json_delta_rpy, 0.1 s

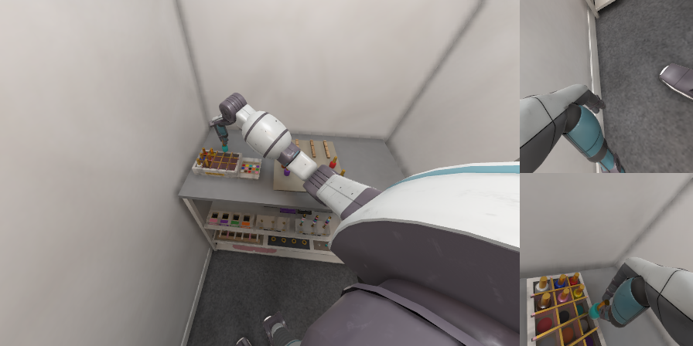R 806 -254 991, 2 0 -100, 100 6 2, 2, tips 21 41 153, 24 71 155, 9 56 79. L 78 366 272, -48 25 -84, -85 9 51, 119, tips 22 14 152, 30 -130 154, 6 -130 154. Base. Head -32 49. Camera 103 -41 1541, 56 -35 -75, -52 -85 0

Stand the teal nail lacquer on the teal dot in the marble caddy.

{"right": {"position": {"x": 2.2, "y": 8.7, "z": -2.6}, "rotation": {"roll": -0.1, "pitch": 0.0, "yaw": 0.6}, "grip": 0.00}}
